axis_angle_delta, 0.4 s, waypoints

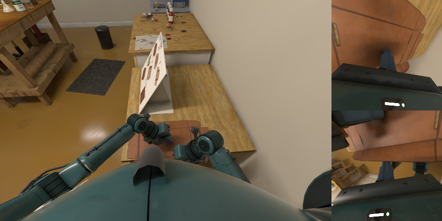R 300 -58 39, 6 46 -89, 1 -89 -46, 0. L 411 -49 15, 4 -59 -80, 0 -81 59, 0. Base. Head -5 50. Camera 103 -6 606, 64 -5 -77, -8 -100 0

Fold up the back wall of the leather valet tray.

right position: 5.2 -0.1 -0.4; rotation: -0.04 0.93 0.36 3.5
left position: 0.0 0.0 -1.2; rotation: 1.00 0.06 -0.05 0.8
base: 0.0 0.0 0.0
